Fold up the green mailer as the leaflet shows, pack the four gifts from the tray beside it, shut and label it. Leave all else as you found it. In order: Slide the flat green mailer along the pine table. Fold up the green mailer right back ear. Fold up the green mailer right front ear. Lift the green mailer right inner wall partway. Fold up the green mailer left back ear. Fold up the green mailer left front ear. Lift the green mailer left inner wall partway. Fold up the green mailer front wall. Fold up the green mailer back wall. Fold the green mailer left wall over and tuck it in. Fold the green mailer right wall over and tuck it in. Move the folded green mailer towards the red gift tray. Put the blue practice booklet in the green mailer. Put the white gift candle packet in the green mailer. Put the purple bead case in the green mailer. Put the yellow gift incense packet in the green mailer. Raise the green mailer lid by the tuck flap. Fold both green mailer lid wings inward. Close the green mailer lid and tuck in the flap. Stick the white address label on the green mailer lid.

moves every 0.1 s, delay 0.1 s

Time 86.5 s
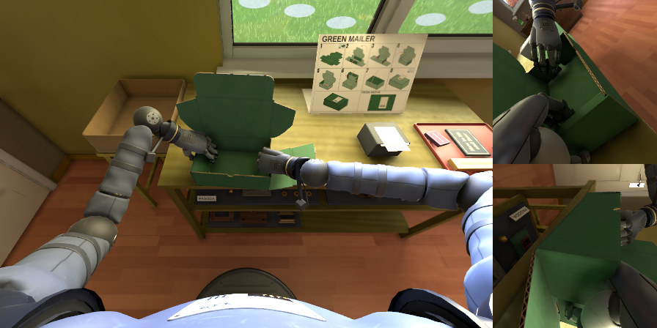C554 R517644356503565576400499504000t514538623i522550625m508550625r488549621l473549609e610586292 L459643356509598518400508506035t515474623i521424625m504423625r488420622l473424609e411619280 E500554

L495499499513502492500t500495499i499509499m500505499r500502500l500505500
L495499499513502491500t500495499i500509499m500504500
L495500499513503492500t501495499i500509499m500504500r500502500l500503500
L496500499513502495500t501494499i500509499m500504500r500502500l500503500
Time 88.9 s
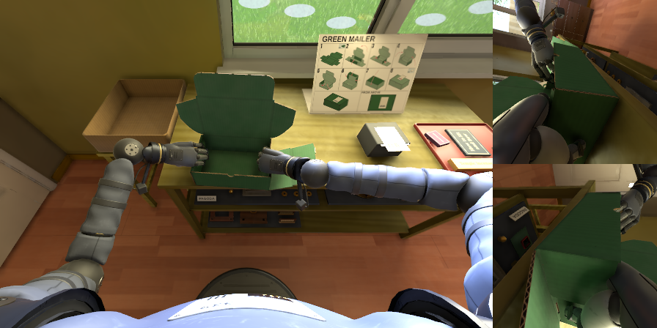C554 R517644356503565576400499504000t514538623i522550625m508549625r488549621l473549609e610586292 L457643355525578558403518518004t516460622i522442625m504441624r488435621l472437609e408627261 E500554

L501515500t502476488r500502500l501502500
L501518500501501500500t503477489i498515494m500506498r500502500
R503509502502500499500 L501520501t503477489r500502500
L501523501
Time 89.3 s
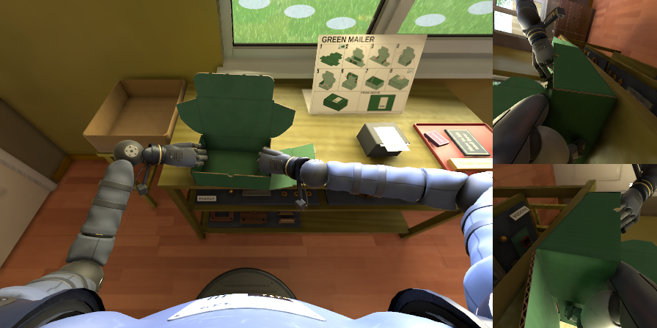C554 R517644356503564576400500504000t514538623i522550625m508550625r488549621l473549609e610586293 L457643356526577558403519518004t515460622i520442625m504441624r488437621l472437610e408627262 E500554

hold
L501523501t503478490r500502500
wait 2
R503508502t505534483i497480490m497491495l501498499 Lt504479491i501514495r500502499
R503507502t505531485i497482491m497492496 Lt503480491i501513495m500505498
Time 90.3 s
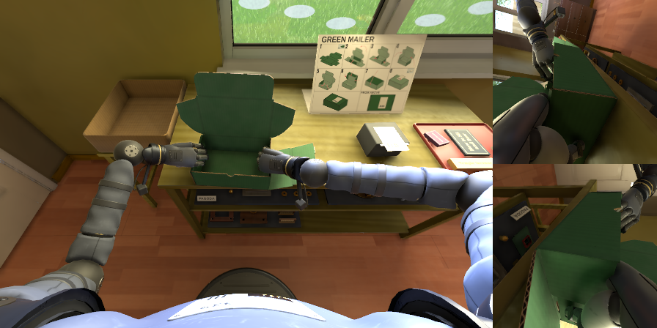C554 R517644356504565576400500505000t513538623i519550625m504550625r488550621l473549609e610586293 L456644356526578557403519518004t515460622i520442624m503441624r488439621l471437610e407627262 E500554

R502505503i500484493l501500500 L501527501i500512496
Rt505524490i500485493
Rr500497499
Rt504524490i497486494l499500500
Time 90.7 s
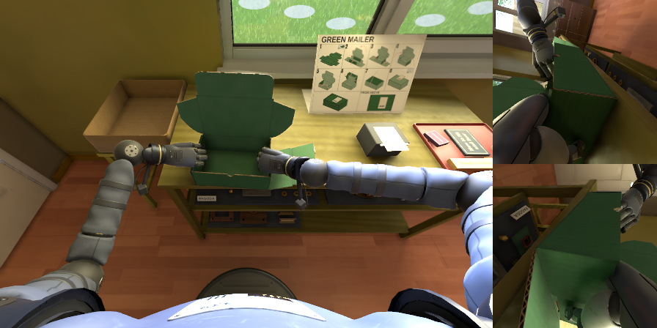C554 R517643357504564577400500505000t514536624i526548625m503549624r488549621l474550609e610586293 L456644356526578557403519518004t514460622i521442625m503441624r488439621l471437610e407627262 E500554

hold
hold
hold
R502505503 L501521501t502487495i500508497m501503499r500501500l501502500
R502504503 L502516501t501496499i500502499m500501500r500501500l500501500
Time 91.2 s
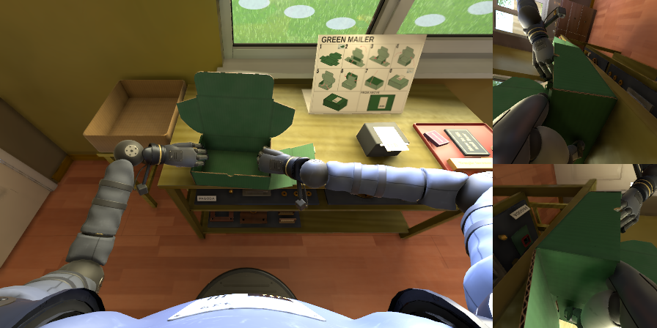C554 R517644357504564577400500505000t514537624i522549625m503549624r487549622l473550609e610586293 L456644356526578557403519517004t514460622i521442625m503441624r488439621l471437610e407627262 E500554

L503511501t500501500i500499500m500499500r500499500l500499500
R502504502t502525489m502493496l500499500 L504506500t500501500i500499500r500498500l500498500
R502504502 L504502500m500499500
L504498500r500501500
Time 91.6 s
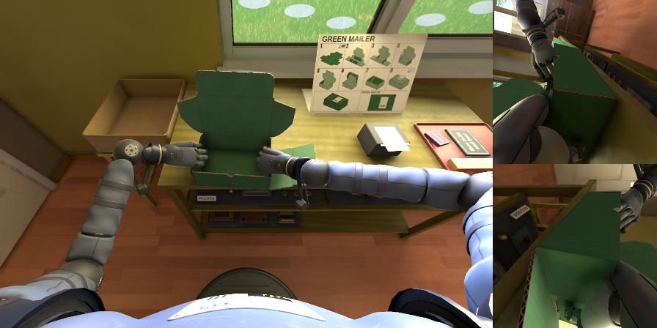C554 R518643356504564577400500505000t513537624i522550625m504549624r487549622l472550609e611586291 L457643355526578557403518518008t515463622i521441625m504440624r488438621l471436610e408627261 E500554

Rt502524490m500494498 L504498500
Lt499497499
Lt499496499
L501501500t499495498
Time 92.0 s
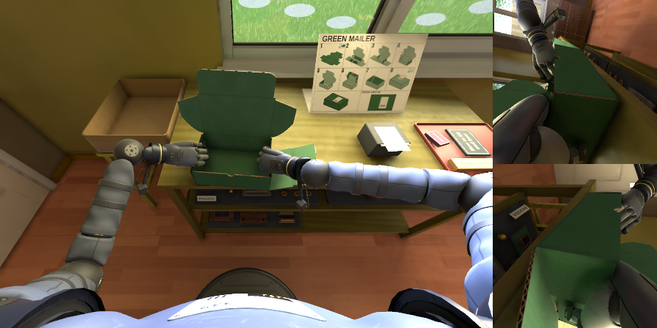C554 R517643356503563577400500504000t513537624i522550625m505549625r488549621l472549609e611586291 L458642355526577558403518519010t515466623i521441625m504440624r488439621l471435610e408627260 E500554

Rm500494496 Lt499494498
Lt499493498
Lt499493498
R502506501
R502508501 Lt499493497
R502510500 Lt499492497
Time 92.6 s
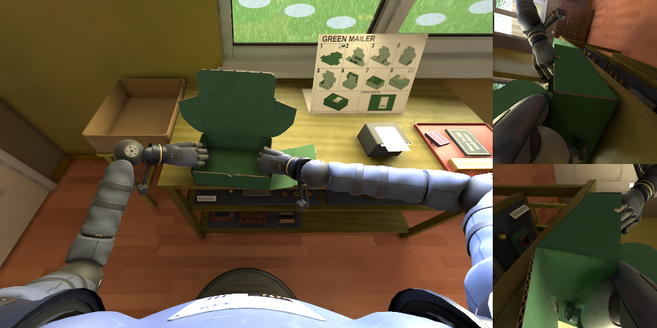C554 R518643356503563577400500504000t513537624i522550625m504549625r488549621l472549609e611586291 L458642355526577559403518519009t515464622i521441625m504440624r488439621l471435610e408627260 E500554

R502510500
R502511499 Lt499492497
R502511498
Rt505524490l500499500 Lt499491497
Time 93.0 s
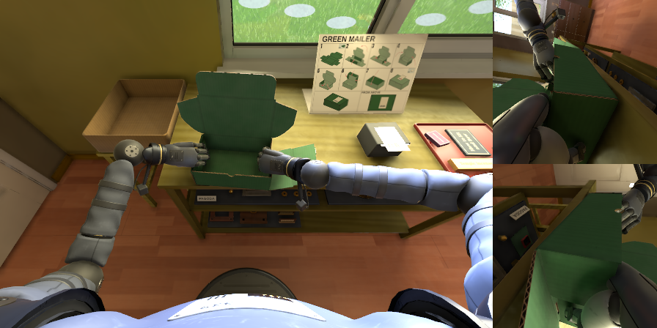C554 R517644355503564577400500504000t513537624i522550626m504549625r488549621l472549609e611586291 L458642355525577559403518519009t514464622i521441625m504440624r488439621l471435610e408627260 E500554

hold
hold
R502510498t504519493i498489495m500496498 Lt500491497
R502510497t503514495i498492496m500497498r500499500 Lt500490497
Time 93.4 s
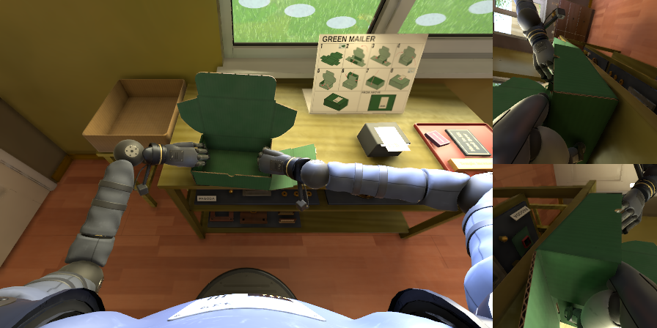C554 R517644355503564576400500504000t513537624i521550626m504549625r488549621l472549609e611586291 L458642355525577559403518519008t514463622i521441625m504440624r488439621l471435610e408627260 E500554

Rt503511496i499493497m500498499
Rt503509498i500494498 L502500500t500490496
Rt503507498i500494498m500499499
Rt502506498i500495498
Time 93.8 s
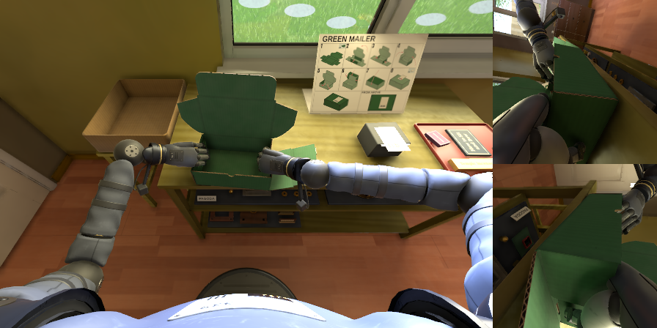C554 R517644355503565576400500504000t513536624i521551626m504550625r487549622l472548609e611586291 L458642355525577559403518518008t514463622i521441625m504440624r488439621l471435610e408627260 E500554

Rt502506499m500499500
Rt502505499i500496499 Lt500490496
Lt500501501i500502501m500502501r500502501l501506499
Rt502505499i499497499 L503502502500501500500t501505502i500503501m500503501r500503501l501507499
L503503504500502500500t501506502i500504500r500504501
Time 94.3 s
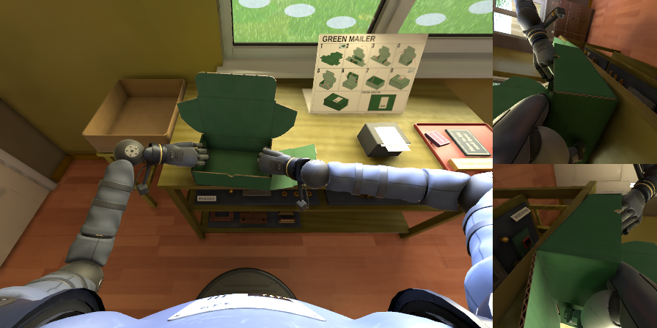C554 R517644355503565576400500504000t513535624i522550626m504550625r487549622l472548609e611586291 L458642355525577558403518519009t514465623i521441625m504440625r488440621l472438609e408627261 E500554

Li500506500m500505500r500505500l501500500
Rt502505499 L500502502i500506500m500505500r500506500
L500506501i500501500m500505500r500506500
L499510501t500496499i500504498m501501499r500502499e505503498
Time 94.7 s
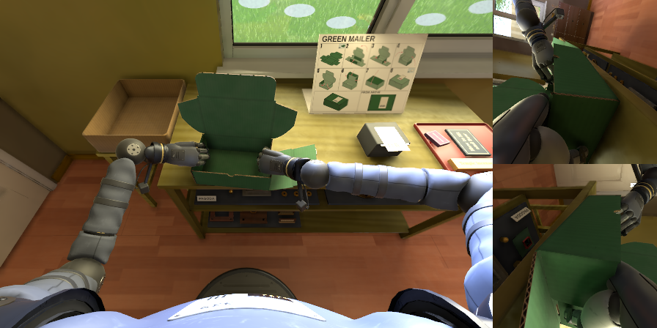C554 R517644355503565576400500504000t513535625i521551626m504550625r487549622l472548609e610586292 L459643356527577558404518521009t515469624i521446626m504445625r487445622l473440609e408627262 E500554

Rt502504499 L499512501t501488497i499507497m501502499r500504498
L499514501t502480493i499512495m501504497r501505498l500501500
L499516501t503478492i499513495m500505497r501504498
L499519501
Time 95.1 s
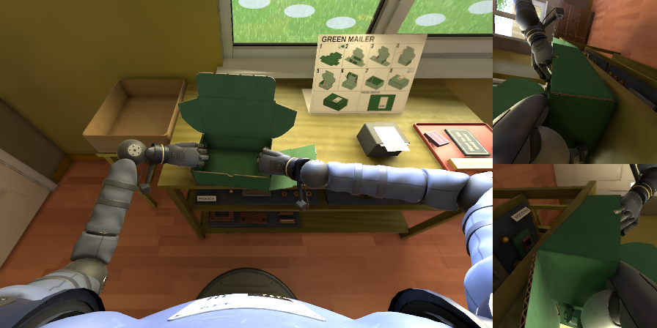C554 R517644355504565576400500505000t513535625i521551626m504550625r487549622l472548609e610586292 L459644356527577558404518520005t514467623i521448625m504446625r487445622l473440609e409627262 E500554

L499522501m500505498
R501510500 L499524501l500501500
Lr500503499
L499523501501501500500
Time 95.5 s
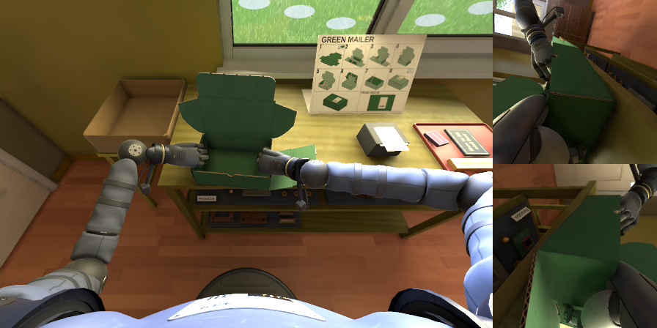C554 R517644356504565576400500505000t513535625i521550626m504550625r487549622l472548609e610586293 L458644357526577557404518519004t513466623i521448626m504446625r488445622l473441609e409627263 E500554

hold
hold
L499503503500500500500
hold
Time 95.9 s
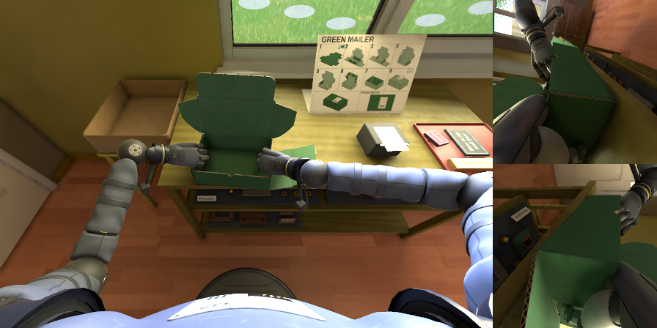C554 R517644356504565576400500505000t513535625i521550626m504550625r487549622l472548609e610586293 L458644357526578557404518519004t513466623i521447626m504446625r487445622l472441609e408627264 E500554

L500504503
hold
hold
L500501501500500500500
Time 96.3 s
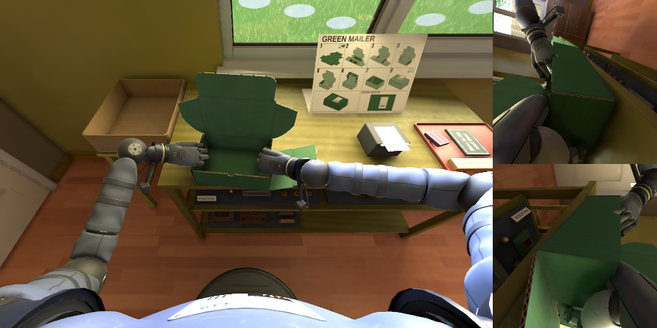C554 R517644355503565576400500504000t513535625i521550626m504550625r487548621l472548609e610586292 L459644356526578557404518519004t514466623i521447626m504446625r487445622l473441609e409627263 E500554

hold
Lt502480493r501504498l500501500
hold
Rt503507498i500496499 Lt502477491i499515494m500506497
Rt504519493i499489496m501496498r500498499e500520487 Lt505465483i498522489m501510495r501505498l500502499
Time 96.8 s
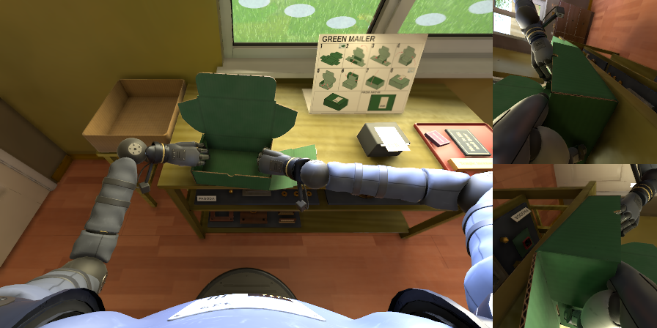C554 R517644355503565576400500504000t513535625i521550626m504550625r487548621l472548609e610586292 L459644356526578556404518519004t514466623i521447626m504446625r487445622l473441609e409627262 E500554

Rt506532485i498482492m501492496r501496498e500530479 Lt505463481i497523488
Rt507539478i497477488m501490494r501495498l501499499e499534476 Lt505462480i496524488m501511494r501506498
Rt507539478e497534475
Rt507539478i497476488m501489494e495534474 Ll501502500
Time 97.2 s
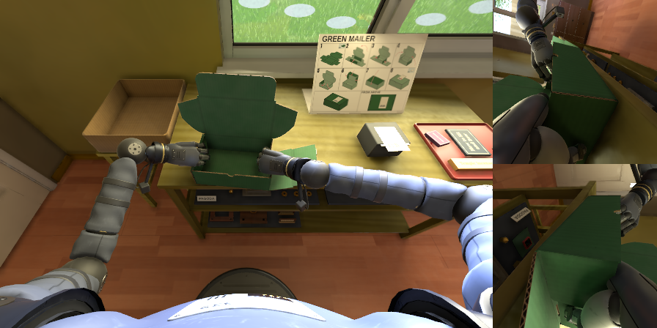C554 R517644355503565576400500504000t513537624i521550625m503549625r488548621l473548609e610595285 L459644356526578557404518519003t514465623i522448626m505446625r488445622l472442609e409627262 E500554

Re493533474
Re491533473
Ri497477488e489533472
Re486532472
